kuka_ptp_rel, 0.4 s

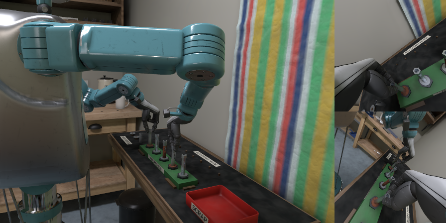R joints 97 34 -117 101 106 -31 -29, 433 -65 115, 0 -1 -100, 12 99 -1, 4, tips 16 33 124, 16 59 126, 7 45 63. L joints 36 33 -50 126 13 -102 66, 433 160 114, 0 0 -100, -98 -20 0, 4, tips 15 -33 124, 16 -59 126, 7 -45 63. Torso joints 380. Base. Camera 37 -815 422, 43 88 -21, 90 -43 4

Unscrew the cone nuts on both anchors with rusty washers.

R: PTP_REL {A1 -9.90, A2 -7.31, A3 14.85, A4 -17.91, A5 12.97, A6 -30.05, A7 -44.16}
R: GRIP(0.0)
L: PTP_REL {A1 0.13, A2 -3.77, A3 -0.43, A4 -1.67, A5 -4.29, A6 -6.67, A7 5.79}
L: GRIP(0.0)
